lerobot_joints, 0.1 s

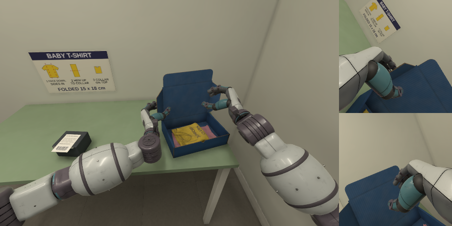R joints 47 40 -14 119 6 -38 93, 809 -240 1049, 72 60 -36, 69 -57 45, 49, tips 22 24 153, 30 93 154, 6 93 155. L joints 81 31 -74 105 149 65 -4, 855 -25 981, 76 -65 0, -65 -76 -1, 49, tips 22 -23 153, 30 -93 155, 6 -93 154. Torso joints 412. Base. Head -5 35. Camera 232 -8 1381, 82 -7 -57, -9 -100 0
{"right_j1.pos": 46.7, "right_j2.pos": 40.3, "right_j3.pos": -14.3, "right_j4.pos": 119.2, "right_j5.pos": 5.9, "right_j6.pos": -38.1, "right_j7.pos": 92.5, "right_grip.pos": 41, "right_thumb_x.pos": 21.8, "right_thumb_y.pos": 23.5, "right_thumb_z.pos": 153.1, "right_index_x.pos": 29.9, "right_index_y.pos": 92.7, "right_index_z.pos": 154.4, "right_middle_x.pos": 5.8, "right_middle_y.pos": 92.7, "right_middle_z.pos": 154.7, "left_j1.pos": 81.0, "left_j2.pos": 31.1, "left_j3.pos": -73.7, "left_j4.pos": 105.0, "left_j5.pos": 148.8, "left_j6.pos": 65.1, "left_j7.pos": -3.6, "left_grip.pos": 41, "left_thumb_x.pos": 21.6, "left_thumb_y.pos": -23.2, "left_thumb_z.pos": 153.3, "left_index_x.pos": 30.1, "left_index_y.pos": -92.9, "left_index_z.pos": 154.6, "left_middle_x.pos": 5.7, "left_middle_y.pos": -93.0, "left_middle_z.pos": 154.1, "t1.pos": 411.7, "forward.pos": 0.0, "left.pos": 0.0, "turn_left.pos": 0.0, "pan.pos": -5.0, "tilt.pos": 34.9}

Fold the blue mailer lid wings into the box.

{"right_j1.pos": 51.6, "right_j2.pos": 45.5, "right_j3.pos": -18.3, "right_j4.pos": 120.6, "right_j5.pos": 8.3, "right_j6.pos": -40.7, "right_j7.pos": 89.4, "right_grip.pos": 41, "right_thumb_x.pos": 21.8, "right_thumb_y.pos": 23.4, "right_thumb_z.pos": 153.1, "right_index_x.pos": 29.9, "right_index_y.pos": 92.9, "right_index_z.pos": 154.5, "right_middle_x.pos": 5.9, "right_middle_y.pos": 92.9, "right_middle_z.pos": 154.7, "left_j1.pos": 81.0, "left_j2.pos": 31.1, "left_j3.pos": -73.7, "left_j4.pos": 105.0, "left_j5.pos": 148.8, "left_j6.pos": 65.1, "left_j7.pos": -3.6, "left_grip.pos": 41, "left_thumb_x.pos": 21.6, "left_thumb_y.pos": -23.0, "left_thumb_z.pos": 153.3, "left_index_x.pos": 30.2, "left_index_y.pos": -92.7, "left_index_z.pos": 154.6, "left_middle_x.pos": 5.8, "left_middle_y.pos": -92.5, "left_middle_z.pos": 154.0, "t1.pos": 411.7, "forward.pos": 0.2, "left.pos": -0.1, "turn_left.pos": 0.0, "pan.pos": -5.1, "tilt.pos": 34.9}
